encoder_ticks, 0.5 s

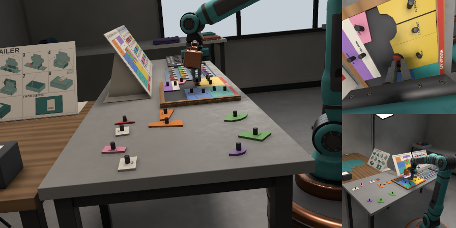R joints 13 -5 117 0 68 -112, 567 -116 48, 0 0 -100, -99 -16 0, 11. Camera 378 1248 331, 21 -93 -30, -98 -19 -9
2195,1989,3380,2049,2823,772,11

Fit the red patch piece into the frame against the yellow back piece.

2197,1991,3385,2049,2816,770,8
